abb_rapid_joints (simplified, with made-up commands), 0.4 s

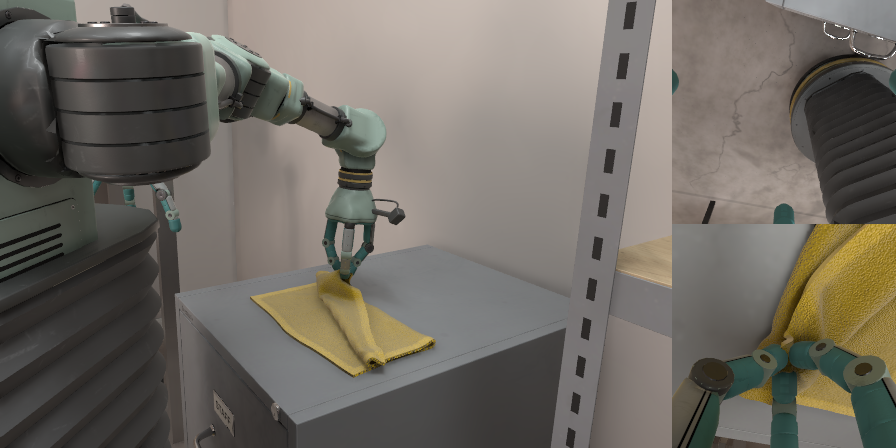R joints 95 -17 120 60 47 86 -11, 615 -261 58, -4 7 -100, -60 80 8, 4, tips 0 -6 147, 10 7 147, -10 6 146. L joints 99 24 -98 103 -115 102 -44, 475 77 160, 0 0 -100, 0 -100 0, 142, tips 0 82 147, 71 -41 147, -71 -41 147. Torso joints 259. Camera -316 -441 394, 94 20 -26, 21 -98 1
T_ROB_R: MoveAbsJ [95.1,-16.7,120.2,60.1,47.0,85.9,-10.9], v10, fine, tool0;
T_ROB_R: g_MoveTo 3.8;
T_ROB_R: Set_thumb [0.0,-5.5,147.0];
T_ROB_R: Set_index [9.7,7.0,146.8];
T_ROB_R: Set_middle [-10.4,6.4,145.8];
T_ROB_L: MoveAbsJ [98.6,24.4,-97.5,103.1,-115.0,101.7,-43.7], v10, fine, tool0;
T_ROB_L: g_MoveTo 142.1;
T_ROB_L: Set_thumb [0.0,82.0,146.6];
T_ROB_L: Set_index [71.1,-41.1,146.5];
T_ROB_L: Set_middle [-71.1,-41.1,146.5];
Set_torso [259.2];

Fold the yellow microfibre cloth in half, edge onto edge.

T_ROB_R: MoveAbsJ [99.5,-20.8,122.9,68.4,46.1,90.8,-4.5], v100, fine, tool0;
T_ROB_R: g_MoveTo 43.7;
T_ROB_R: Set_thumb [0.0,27.3,120.8];
T_ROB_R: Set_index [-28.3,-17.0,108.5];
T_ROB_R: Set_middle [26.1,-15.7,110.3];
